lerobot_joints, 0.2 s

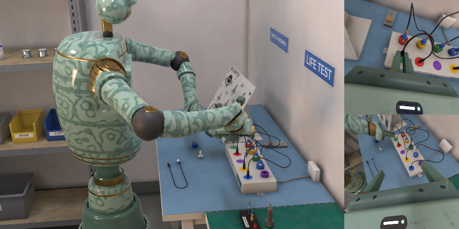R joints 71 69 -77 101 138 -58 -47, 483 -246 251, 21 74 -64, 96 -26 1, 100. L joints 79 21 -121 98 33 -81 139, 534 94 87, 78 -1 -63, -1 -100 1, 8. Torso joints 380. Base. Camera 182 -1699 898, 5 93 -35, 100 -7 -4
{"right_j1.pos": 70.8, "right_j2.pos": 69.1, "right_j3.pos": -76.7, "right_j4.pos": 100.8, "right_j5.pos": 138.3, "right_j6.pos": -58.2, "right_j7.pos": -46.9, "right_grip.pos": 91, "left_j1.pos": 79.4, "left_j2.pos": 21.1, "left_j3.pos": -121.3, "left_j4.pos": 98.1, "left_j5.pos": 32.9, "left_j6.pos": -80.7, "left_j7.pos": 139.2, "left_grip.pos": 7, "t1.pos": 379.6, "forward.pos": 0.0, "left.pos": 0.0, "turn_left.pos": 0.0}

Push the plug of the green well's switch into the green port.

{"right_j1.pos": 70.8, "right_j2.pos": 69.1, "right_j3.pos": -76.7, "right_j4.pos": 100.8, "right_j5.pos": 138.2, "right_j6.pos": -58.2, "right_j7.pos": -46.9, "right_grip.pos": 91, "left_j1.pos": 78.6, "left_j2.pos": 21.0, "left_j3.pos": -121.4, "left_j4.pos": 97.7, "left_j5.pos": 31.4, "left_j6.pos": -81.4, "left_j7.pos": 140.1, "left_grip.pos": 0, "t1.pos": 379.6, "forward.pos": 0.0, "left.pos": 0.0, "turn_left.pos": 0.0}
